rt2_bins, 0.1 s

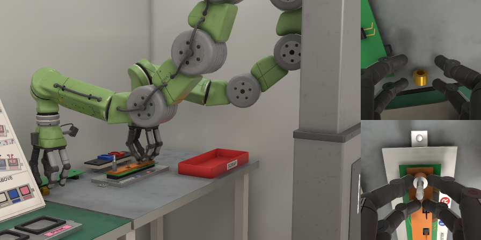R 485 -62 48, 0 0 -100, -100 0 0, 13, tips 19 -15 147, 18 14 146, -18 9 145, -18 -7 144. L 556 261 35, 0 0 -100, -98 21 0, 34, tips 19 25 146, 18 -25 146, -18 -25 147, -18 25 147. Base. Camera -468 1256 407, 52 -84 -15, -85 -53 0

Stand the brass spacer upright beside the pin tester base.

0 128 128 128 128 128 128 255 128 128 128 128 128 128 128 128 128 128 128 128 128 128 124 128 128 128 187 128 128 128 128 128 128 128 128 128 128 128 128 128 128 128
